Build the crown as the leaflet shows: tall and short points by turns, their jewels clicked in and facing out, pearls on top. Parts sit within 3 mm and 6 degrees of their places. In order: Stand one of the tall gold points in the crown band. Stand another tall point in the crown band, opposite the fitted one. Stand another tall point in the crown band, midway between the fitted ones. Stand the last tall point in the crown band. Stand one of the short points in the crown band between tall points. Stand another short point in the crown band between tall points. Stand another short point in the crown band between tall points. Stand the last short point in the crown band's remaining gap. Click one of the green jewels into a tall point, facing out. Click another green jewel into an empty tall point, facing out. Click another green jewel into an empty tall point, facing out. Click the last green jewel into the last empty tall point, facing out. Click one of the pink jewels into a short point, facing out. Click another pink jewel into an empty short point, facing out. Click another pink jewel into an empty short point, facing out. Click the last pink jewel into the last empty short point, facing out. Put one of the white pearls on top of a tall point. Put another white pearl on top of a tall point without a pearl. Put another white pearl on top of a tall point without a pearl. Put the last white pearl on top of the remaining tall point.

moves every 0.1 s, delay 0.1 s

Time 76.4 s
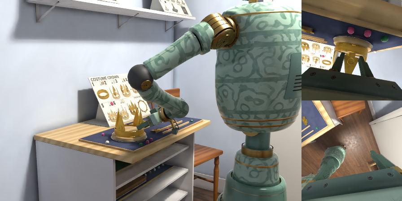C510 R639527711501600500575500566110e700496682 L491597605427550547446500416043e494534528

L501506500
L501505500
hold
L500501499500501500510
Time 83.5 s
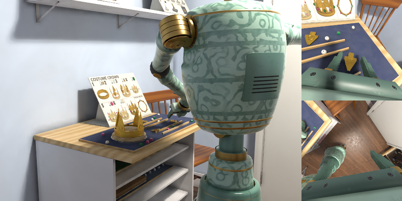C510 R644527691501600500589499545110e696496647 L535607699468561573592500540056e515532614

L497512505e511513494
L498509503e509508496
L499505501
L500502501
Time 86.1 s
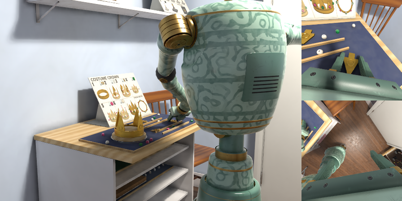C510 R644527691501600500589500545110e696496647 L534611701468560573591500541043e520536612

L500504499499500499490
hold
hold
hold
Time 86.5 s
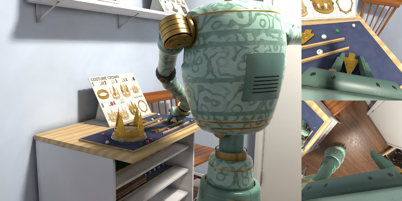C510 R644527691501600500589500545110e696496647 L534611701468560573592500540043e520536612

hold
hold
L500496498
L499487495498501500500
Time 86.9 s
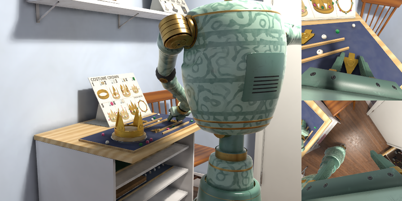C510 R644527691501600500589500545110e696496647 L534611701468560573592500540043e519536612

L493477486493504506500
L488474474487507512500
L484476465483509516500
L481481460480511518500e467472502
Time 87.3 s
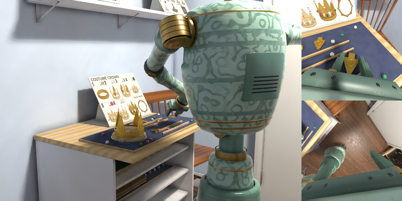C510 R644527691501600500589500545110e696496647 L531602693466566567593516532043e506529614

L480484459477513518500
L481486458476514518500
L481488458475514517500
L481489459474515516500
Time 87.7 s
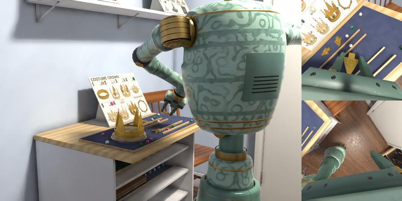C510 R644527691501600500589500545110e696496647 L523595675460575552589546502043e493518614

L481489460474516515500
L482490460473516514500
L482491460473517513500
L482492460473517512500
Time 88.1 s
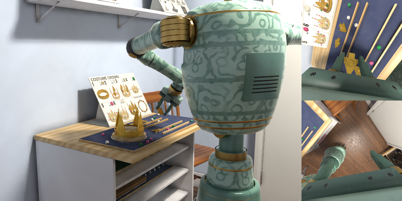C510 R644527691501600500589500545110e696496647 L515591658453582532573557461043e487508613

L481493459472517510500
L481493459471517509500
L481494459472517508500
L481495458473516507500
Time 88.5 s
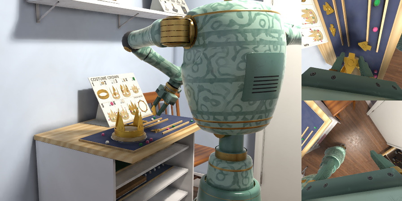C510 R644527691501600500589500545110e696496647 L506587638446583509546539420043e481500611

L482496460475514505500
L483498464477513503500
L485501469480511502500
L486504474484508502500e490509491
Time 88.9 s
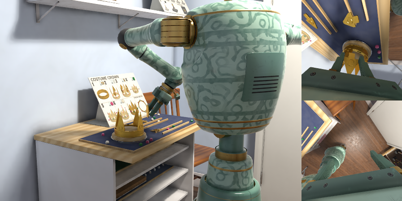C510 R644527691501600500589500545110e696496647 L500587624442581494528514405043e477499609

L489509481489506501500e489518489
L491514489494503501500e492518491
L494513495497501501500
L497508498499501500500
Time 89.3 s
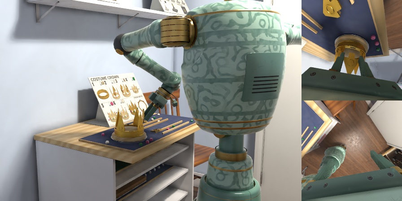C510 R644527691501600500589500545110e696496647 L495592617439578487521500402043e473506605

L499504499
hold
hold
hold
hold
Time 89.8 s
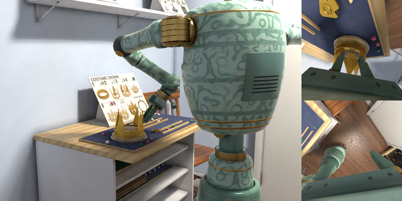C510 R644527691501600500589500545110e696496647 L494593617440579487521500402043e473507604

hold
hold
L501499501
hold
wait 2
